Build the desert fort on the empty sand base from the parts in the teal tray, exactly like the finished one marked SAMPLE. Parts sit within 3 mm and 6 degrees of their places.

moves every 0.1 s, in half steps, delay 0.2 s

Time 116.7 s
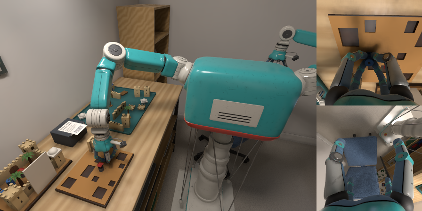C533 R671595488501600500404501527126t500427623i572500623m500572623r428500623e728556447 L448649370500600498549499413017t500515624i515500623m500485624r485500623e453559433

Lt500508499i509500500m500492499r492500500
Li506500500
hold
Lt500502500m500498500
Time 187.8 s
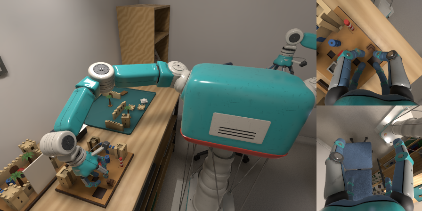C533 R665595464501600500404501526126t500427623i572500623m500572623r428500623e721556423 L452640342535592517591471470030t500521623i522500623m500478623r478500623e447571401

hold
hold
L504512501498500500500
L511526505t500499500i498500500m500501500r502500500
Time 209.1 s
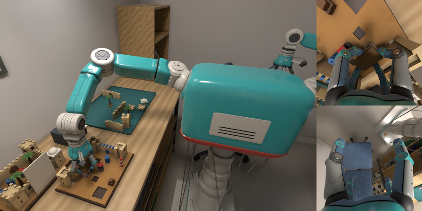C533 R665595464501600500404501526126t500427623i572500623m500572623r428500623e721556423 L430647358499600497473497404057t500533623i528500623m500463623r480500623e443563424

Lt500504500i504500500m500496500r496500500
Lt500511500i514500500m500490500r481500500
Lt500507500m500493500r479500500
Lm500497501r483500500
Lm500502500
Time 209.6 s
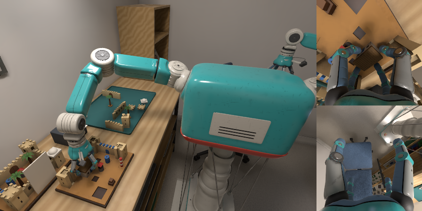C533 R665595464501600500404501526126t500427623i572500623m500572623r428500623e721556423 L430647358499600497473497404071t500541623i536500623m500457623r470500624e443563424

L500494500t500496501i495500500m500505501r506500500
L500476500t500488501i488500500m500512500r512500500
L501454508500498500500t500488500i488500500m500512500r512500500
L504430534500492500500t500487500i488500500m500512500r512500500
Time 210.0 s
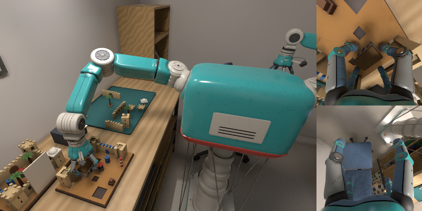C533 R665595464501600500404501526126t500427623i572500623m500572623r428500623e721556423 L430646358499600498473498404070t500541623i541500623m500457623r461500623e443563424

L508418565500488500500t500494500i494500500m500511500r506500500
L512424595500484500500t500495500i494500500m500506500r505500500
L516438611502480498500t500497500m500505500
L518454621502476498500t500495498i494500498m500505498r507500498
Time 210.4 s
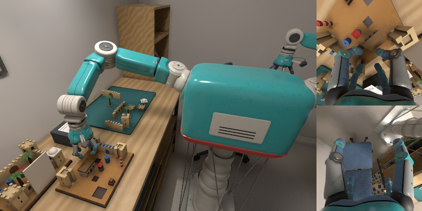C533 R665595464501600500404501526126t500427623i572500623m500572623r428500623e721556423 L431631368499600497479497402044t500528623i529500623m500471624r473500624e445558435

L516464625502476500500t500499500i498500500m500502500r501500500
L516474627502476500500
L518480627502476498500
L518486627502476498500
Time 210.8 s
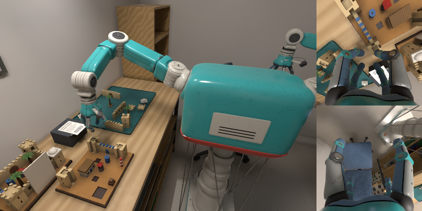C533 R665595464501600500404501526126t500427623i572500623m500572623r428500623e721556423 L434622394499600498496498400036t500524623i524500623m500475623r477500623e453552460

L519490629502476500500r499500500
L517494629500476500500e594508587
L517500629500476500500e597516576
L517506629502476500500
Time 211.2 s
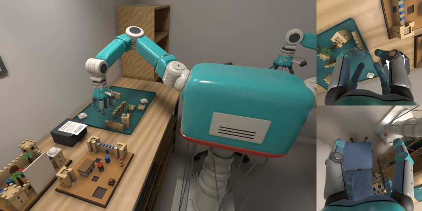C533 R665595464501600500404501526126t500427623i572500623m500572623r428500623e721556423 L437620422499600498514498401038t500525623i525500623m500474623r475500623e470550482

L518510627502476500500
L518518625502476500500
L516528623502476500500
L514538611502478500500
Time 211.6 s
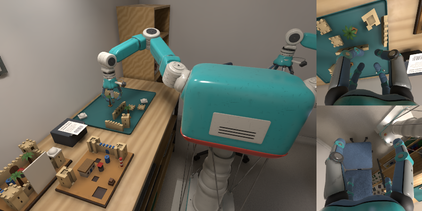C533 R665595464501600500404501526126t500427623i572500623m500572623r428500623e721556423 L441622450499600498531498405038t500525623i525500623m500474623r475500623e492554497

L512546593502480500500
L508546561502488500500
L504540530500494500500
L501522508
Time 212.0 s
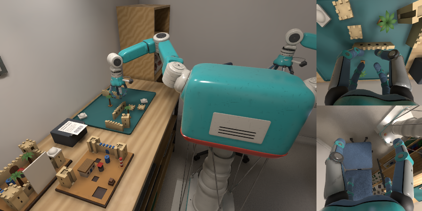C533 R665595465501600500404501526126t500427623i572500623m500572623r428500623e721556423 L443631472499600499545499411038t500525623i525500623m500474623r475500623e507560503

hold
L500498498502500500500
hold
L500500498
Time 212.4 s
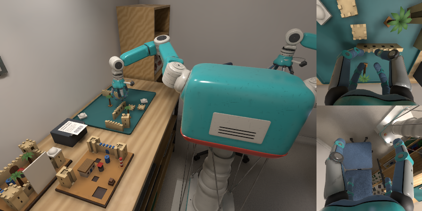C533 R665595464501600500404501526126t500427623i572500623m500572623r428500623e721556423 L444636475499600498546499411038t500525623i525500623m500474623r475500623e508564504

L500508500
L500522500
L500540500
L500552500
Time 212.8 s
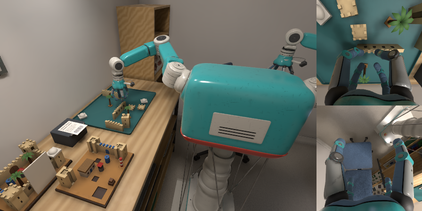C533 R665595464501600500404501526126t500427623i572500623m500572623r428500623e721556423 L444637475499600499547499412038t500525623i525500623m500474623r475500623e508564504

L500546500
L500530498t500495500i495500500m500505500r505500500
L500514498t500494500i494500500m500506500
L500508498r506500500
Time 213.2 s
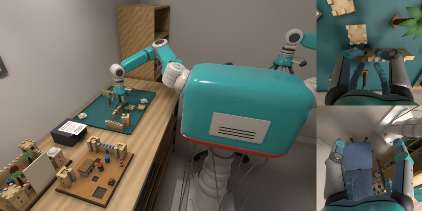C533 R665595465501600500404501526126t500427623i572500623m500572623r428500623e721556423 L444647475500600499546499411037t500525623i525500623m500475623r475500623e506569505

Lt500494500i494500500m500506500r506500500
Lt500494500i494500500m500506500r506500500
Lt500494500i494500500m500506500r506500500
Lt500494500i494500500m500506500r506500500
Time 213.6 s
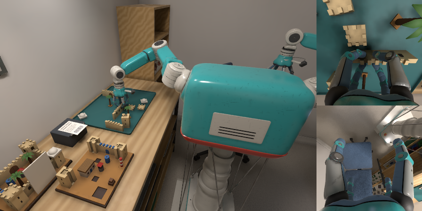C533 R665595465501600500404501526126t500427623i572500623m500572623r428500623e721556423 L444649475499600499546499411024t500518623i518500624m500481624r481500624e506571505

Lt500497499i496500498m500504498r504500498
Lt500493496i489500494m500511494r511500494
Lt500489493i484500490m500516490r516500490
Lt500488493i483500490m500517490r517500490
L500494500i484500491m500516491r516500491
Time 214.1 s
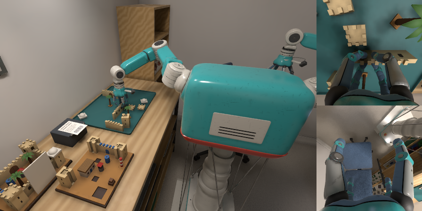C533 R665595465501600500404501526126t500427623i572500623m500572623r428500623e721556423 L444649475499600499546499411017t500515624i515500624m500484624r484500624e506571505

L500478498m500515492
L499458492i485500492
L494440469
L486428441
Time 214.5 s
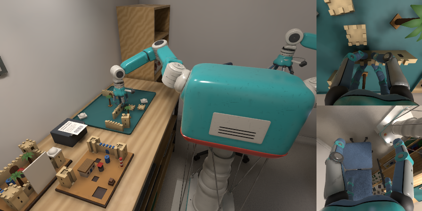C533 R665595465501600500404501526126t500427623i572500623m500572623r428500623e721556423 L444647475499600499546499411015t500514623i514500623m500485623r485500623e506570505

L481434412
L478446392
L476458380
L476466378
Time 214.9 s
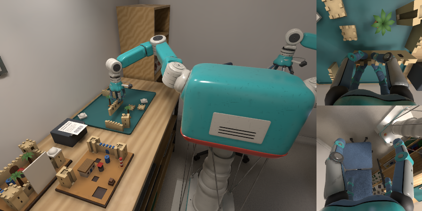C533 R665595465501600500404501526126t500427623i572500623m500572623r428500623e721556423 L441634463499600499547500411015t500514623i514500623m500485623r485500623e501563503

L476474376
L474478376498498500500
L474482374
L474486374
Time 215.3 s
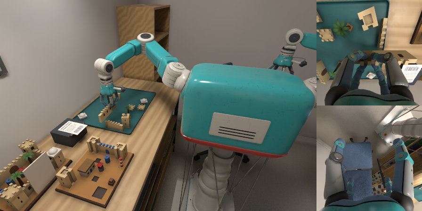C533 R665595465501600500404501526126t500427623i572500623m500572623r428500623e721556423 L437627438500600499547500412015t500514623i514500623m500485623r485500623e481559494

L474490374
L474492374
L476496374
L476498376500498500500
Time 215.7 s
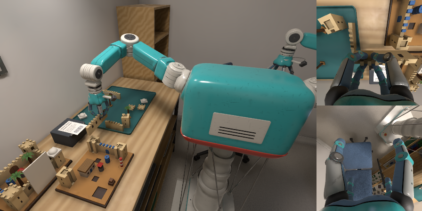C533 R665595464501600500404501526126t500427623i572500623m500572623r428500623e721556423 L432624411500600499547499412015t500514623i514500623m500485623r485500623e462558476

L477502386
L479508400
L487512429
L492514457
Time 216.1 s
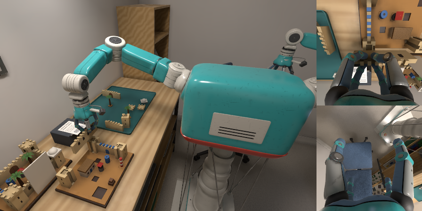C533 R665595464501600500404501526126t500427623i572500623m500572623r428500623e721556423 L427624384501600499548499412015t500514623i514500623m500485623r485500623e449557453

L495508480
hold
hold
hold
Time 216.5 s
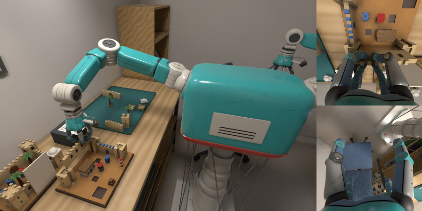C533 R665595464501600500404501526126t500427623i572500623m500572623r428500623e721556423 L425627373501600499548499412015t500514623i514500623m500485623r485500623e446557442

L500498500500500502500
hold
L500502500498500500500
L500508500498500498500
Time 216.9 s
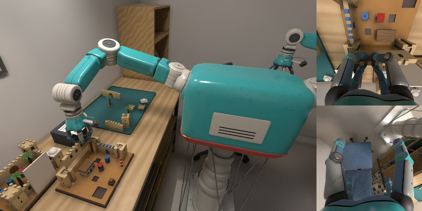C533 R665595464501600500404501526126t500427623i572500623m500572623r428500623e721556423 L425627374500600499548499412015t500514623i514500623m500485623r485500623e446557442

L500516502
L500518500
L500512500
hold
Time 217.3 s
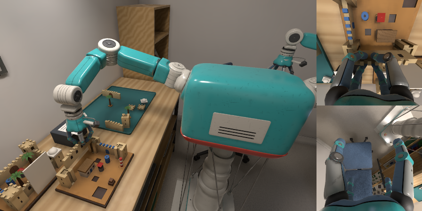C533 R665595464501600500404501526126t500427623i572500623m500572623r428500623e721556423 L425629374500600498548498412015t500514623i514500623m500485623r485500623e446557442

hold
hold
L500506498
L500516498
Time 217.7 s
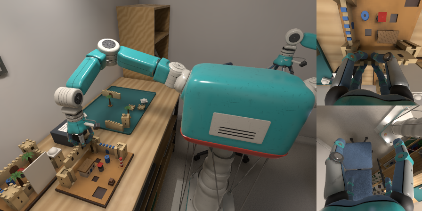C533 R665595464501600500404501526126t500427623i572500623m500572623r428500623e721556423 L425631374500600498548498412015t500514623i514500623m500485623r485500623e446557442

L500528500
L500536500
L500540500
L500538500
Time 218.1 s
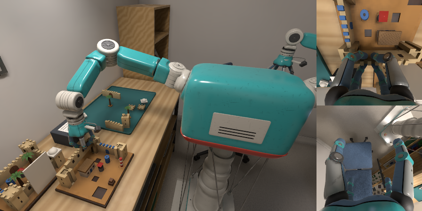C533 R665595464501600500404501526126t500427623i572500623m500572623r428500623e721556423 L425635374500600498548498412015t500514623i514500623m500485623r485500623e446558440

L500532500
L500526500
L500518500
L500510500
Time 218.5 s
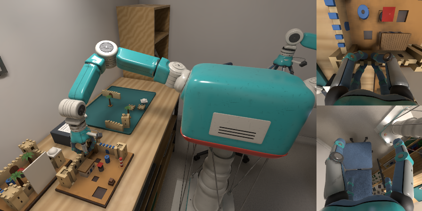C533 R665595464501600500404501526126t500427623i572500623m500572623r428500623e721556423 L425643374500600498548498412015t500514623i514500623m500485623r485500623e445559438

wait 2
Lt500491495i489501494m500511495r512501494
Lt500497498i496500498m500504498r504500498
Lt500501500i501500500m500499500r499500500
Lt500502500i502500500m500498500r498500500
Lt500503500i503500500m500497500r497500500
Lt500504500i504500500m500496500r496500500
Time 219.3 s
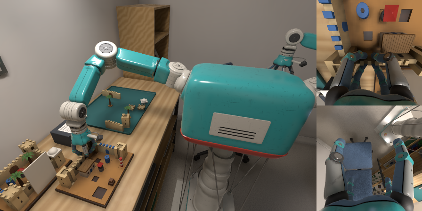C533 R665595464501600500404501526126t500427623i572500623m500572623r428500623e721556423 L425645374500600498548498412019t500516623i516500623m500484623r484500623e445559437

Lt500506500i506500500m500494500r494500500
hold
Lm500497500r497500500
Lr499500500
L500496498
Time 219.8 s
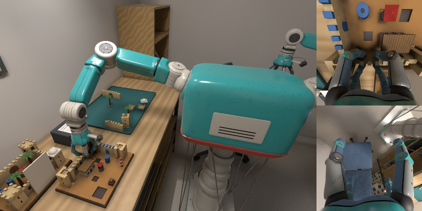C533 R665595464501600500404501526126t500427623i572500623m500572623r428500623e721556423 L425646374500600498548498412031t500522623i522500623m500478623r478500623e445559437

L500478498
L502456500t500505500i505500500m500496500r496500500
L506444511500498500500t500509500i510500500m500491500r491500500
L511442525500494500500i509500500
L524448557500488500500
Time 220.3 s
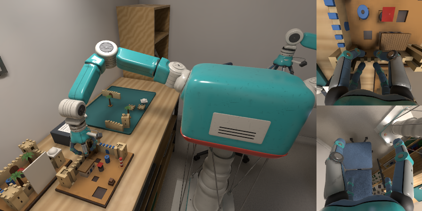C533 R665595464501600500404501526126t500427623i572500623m500572623r428500623e721556423 L426641374500600498548498412033t500523623i523500623m500477623r477500623e445559438

L536458592500482500500t500502500
L545470613500480500500
L550480619502478500500
L552486618502476498500e571504614
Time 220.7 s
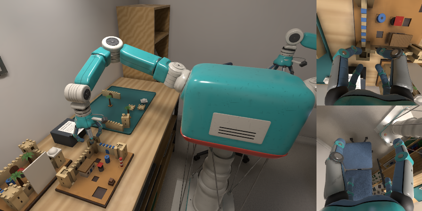C533 R665595464501600500404501526126t500427623i572500623m500572623r428500623e721556423 L430631386500600498555498417049t500531623i531500623m500469623r469500623e449557454

L552490618502476498500
L550496621500476500500
L550500623500476500500
L552504620502478498500
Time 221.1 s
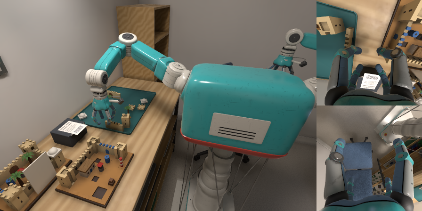C533 R665595464501600500404501526126t500427623i572500623m500572623r428500623e721556423 L441628412500600498569498427049t500531623i532500623m500469623r469500623e465557479

L550510619502478498500
L544516609502478500500
L541522598502480500500
L529524567502486500500
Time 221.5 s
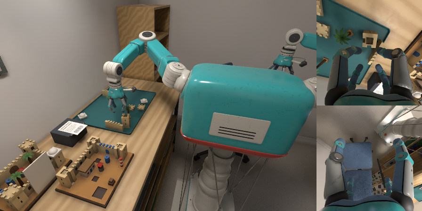C533 R665595464501600500404501526126t500427623i572500623m500572623r428500623e721556423 L451629438500600498580499440049t500531623i532500623m500469623r469500623e490558497

L517524538500492500500
L506516515
hold
hold
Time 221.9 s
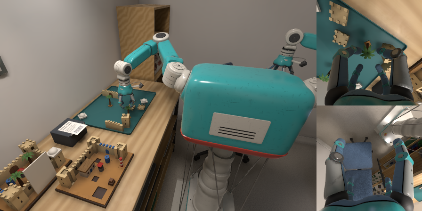C533 R665595465501600500404501526126t500427623i572500623m500572623r428500623e721556423 L457635454500600498586499449049t500531623i532500623m500469623r469500623e507560503

hold
L500512498
L500526498502502500500
L498528498
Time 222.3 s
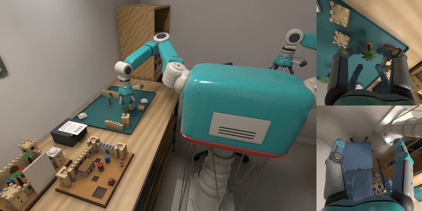C533 R665595464501600500404501526126t500427623i572500623m500572623r428500623e721556423 L457635454500600498586499449049t500531623i532500623m500469623r469500623e507561503

L500522500t500498500i497500500m500502500r502500500
L500514500t500496499i495500499m500505499r505500499
L500508498t500497500i497500500m500503500r503500500
L500506498t500498500i497500500m500502500r502500500
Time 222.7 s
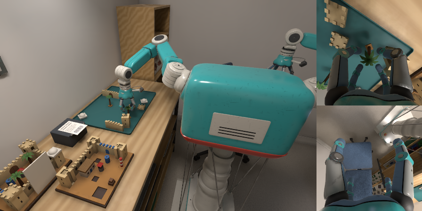C533 R665595464501600500404501526126t500427623i572500623m500572623r428500623e721556423 L457641454500600499586499449049t500531623i531500623m500469623r469500623e505564504

L500506498t500495499i493500498m500507498r507500498
L500506500t500496500i496500500m500504500r504500500
L500506500t500496501i496500501
L500506500t500497501i498500501m500502501r502500501
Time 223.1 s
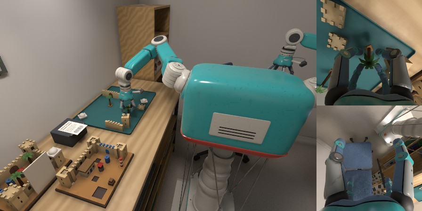C533 R665595464501600500404501526126t500427623i572500623m500572623r428500623e721556423 L457643454500600499586500448041t500527623i527500623m500473622r473500622e505565504

L500506498t500496501i496500501m500503501r503500501
L500508498t500494500i495500500m500504501r504500501
L500510498t500494500i495500500m500504500r504500500
L500508498t500494500i494500500m500505500r505500500
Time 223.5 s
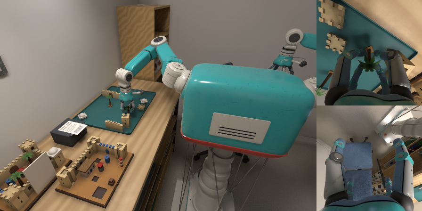C533 R665595464501600500404501526126t500427623i572500623m500572623r428500623e721556423 L457645454500600499586500448032t500522623i523500623m500477623r477500623e504566504

Lt500494500i495500500m500506500r506500500
Lt500494500i495500500m500505500r505500500
Lt500494500i494500500m500505500r506500500
Lt500494500i494500500m500506500r506500500
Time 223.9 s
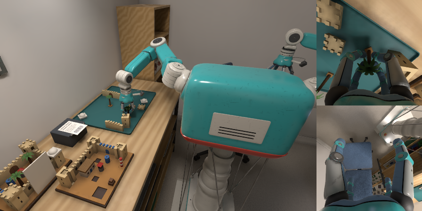C533 R665595464501600500404501526126t500427623i572500623m500572623r428500623e721556423 L457647454500600499586500449020t500515624i517500624m500482623r482500623e504567504

Lt500494500i494500500m500506500r506500500
Lt500494500i494500500m500506500r506500500
Li494500499m500506499r506500499
L498494500t500499499i498500499m500501499r506500499
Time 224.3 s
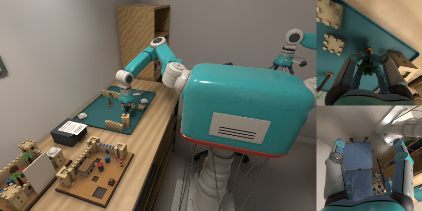C533 R665595464501600500404501526126t500427623i572500623m500572623r428500623e721556423 L457647454500600499586500449007t500508624i511500624m500487624r488500624e504567504

L498476500t500495497i495500497m500506497r504500498
L498454496t500492495i490500494m500511494r509500495
L493422479500496500500t500489494i485500492m500515492r512500492
L485400462500490500500t500491495i488500493m500513493r510500494
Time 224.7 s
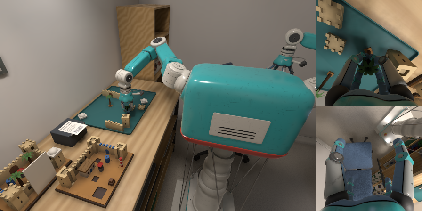C533 R665595465501600500404501526126t500427623i572500623m500572623r428500623e721556423 L457645454500600499586500448006t500507624i510500624m500488624r491500624e504566504

L475400435500484500500i488500493
L468414411500480500500t500491495i487500493m500515492r511500494
L464432394500476498500t500490495i485500492m500516492r513500493
L463450386500474498500t500489494m500516491r513500492
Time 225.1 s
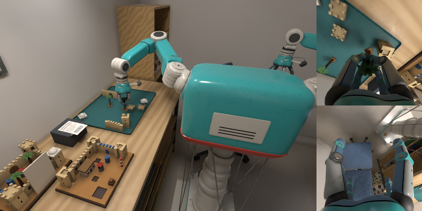C533 R665595465501600500404501526126t500427623i572500623m500572623r428500623e721556423 L454626447500600499589500454004t500506624i509500623m500489624r492500623e500557501

L464466380500472500500
L466478375500472500500
L467490373500470500500i485500491
L470502375498470500500
